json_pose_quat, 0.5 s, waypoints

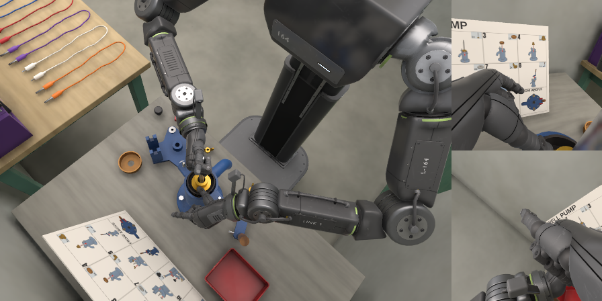R 439 46 361, -13 99 3, 99 13 1, 0, tips 54 80 66, 19 39 46, 4 37 43, -11 36 41, -24 32 47. L 508 13 213, -1 -74 -67, -100 1 0, 52, tips 13 2 105, 12 -89 104, 5 -36 62, -8 -33 56, -18 -33 50. Base. Camera 616 144 962, -34 -20 -92, -68 73 9
{"right": {"position": [0.439, 0.046, 0.361], "rotation": [0.537, -0.459, -0.525, -0.475], "gripper": 0.000, "thumb": [0.054, 0.080, 0.066], "index": [0.019, 0.039, 0.046], "middle": [0.004, 0.037, 0.043], "ring": [-0.011, 0.036, 0.041], "little": [-0.024, 0.032, 0.047]}, "left": {"position": [0.508, 0.013, 0.213], "rotation": [0.290, 0.645, -0.647, 0.286], "gripper": 0.052, "thumb": [0.013, 0.002, 0.105], "index": [0.012, -0.089, 0.104], "middle": [0.005, -0.036, 0.062], "ring": [-0.008, -0.033, 0.056], "little": [-0.018, -0.033, 0.050]}, "base": [0.000, 0.000, 0.000]}

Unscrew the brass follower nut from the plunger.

{"right": {"position": [0.437, 0.044, 0.361], "rotation": [0.532, -0.466, -0.531, -0.467], "thumb": [0.054, 0.080, 0.067], "index": [0.020, 0.042, 0.047], "middle": [0.004, 0.041, 0.044], "ring": [-0.011, 0.038, 0.039], "little": [-0.024, 0.033, 0.046]}, "left": {"position": [0.494, 0.010, 0.212], "rotation": [0.290, 0.644, -0.648, 0.285], "gripper": 0.075, "thumb": [0.012, 0.025, 0.096], "index": [0.013, -0.089, 0.104]}}
